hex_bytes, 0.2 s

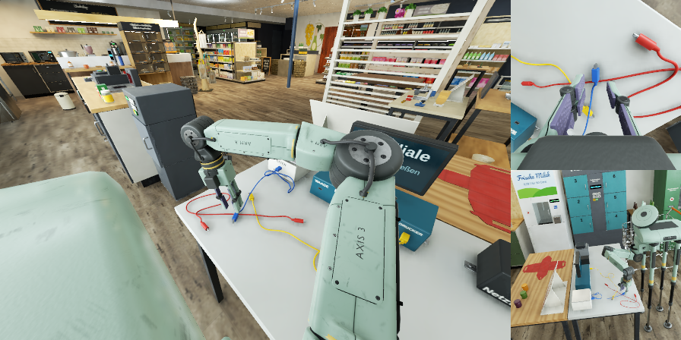R -79 418 398, 25 97 -7, -93 26 27, 37. Base. Camera 475, 0 58 82, 100 0 0

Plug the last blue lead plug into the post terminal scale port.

7F27F5895800800800D72800800800
